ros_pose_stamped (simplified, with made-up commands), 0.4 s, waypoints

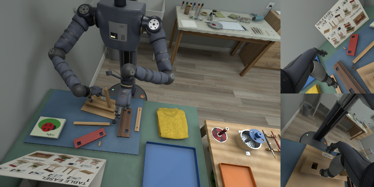R 435 -87 95, 0 0 -100, -97 25 0, 66, tips 14 6 124, 24 87 125, 6 87 125, -10 41 64, -22 40 58. L 557 152 242, 0 0 -100, -100 0 0, 96, tips 15 12 123, 23 -106 124, 6 -106 125, -10 -40 66, -21 -39 59. Base. Camera 942 306 922, -60 -9 -80, -22 97 6
right_pose: {position: {x: 0.4347, y: -0.0870, z: 0.0945}, orientation: {x: 0.612, y: -0.791, z: 0.001, w: 0.001}}
right_gripper: {position: 0.0664}
right_thumb: {thumb_x: 0.0141, thumb_y: 0.0058, thumb_z: 0.1240}
right_index: {index_x: 0.0236, index_y: 0.0872, index_z: 0.1254}
right_middle: {middle_x: 0.0063, middle_y: 0.0872, middle_z: 0.1249}
right_ring: {ring_x: -0.0098, ring_y: 0.0410, ring_z: 0.0636}
right_little: {little_x: -0.0216, little_y: 0.0396, little_z: 0.0576}
left_pose: {position: {x: 0.5569, y: 0.1516, z: 0.2424}, orientation: {x: 0.707, y: -0.707, z: 0.000, w: 0.000}}
left_gripper: {position: 0.0960}
left_thumb: {thumb_x: 0.0152, thumb_y: 0.0123, thumb_z: 0.1230}
left_index: {index_x: 0.0232, index_y: -0.1056, index_z: 0.1243}
left_middle: {middle_x: 0.0060, middle_y: -0.1062, middle_z: 0.1253}
left_ring: {ring_x: -0.0100, ring_y: -0.0401, ring_z: 0.0665}
left_little: {little_x: -0.0210, little_y: -0.0386, little_z: 0.0593}
base: {forward: 0.0000, left: 0.0000, turn_left: 0.000}

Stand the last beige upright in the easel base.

right_pose: {position: {x: 0.4318, y: -0.0867, z: 0.1109}, orientation: {x: 0.483, y: -0.875, z: 0.003, w: 0.001}}
right_gripper: {position: 0.0660}
right_thumb: {thumb_x: 0.0140, thumb_y: 0.0055, thumb_z: 0.1240}
right_index: {index_x: 0.0235, index_y: 0.0869, index_z: 0.1254}
right_middle: {middle_x: 0.0063, middle_y: 0.0874, middle_z: 0.1249}
right_ring: {ring_x: -0.0097, ring_y: 0.0399, ring_z: 0.0657}
right_little: {little_x: -0.0212, little_y: 0.0390, little_z: 0.0588}
left_pose: {position: {x: 0.5568, y: 0.1516, z: 0.2424}, orientation: {x: 0.707, y: -0.707, z: 0.000, w: 0.000}}
left_thumb: {thumb_x: 0.0151, thumb_y: 0.0120, thumb_z: 0.1231}
left_index: {index_x: 0.0226, index_y: -0.1057, index_z: 0.1242}
left_middle: {middle_x: 0.0055, middle_y: -0.1062, middle_z: 0.1253}
left_ring: {ring_x: -0.0101, ring_y: -0.0405, ring_z: 0.0661}
left_little: {little_x: -0.0207, little_y: -0.0386, little_z: 0.0593}
base: {forward: 0.0001, left: 0.0000, turn_left: 0.000}
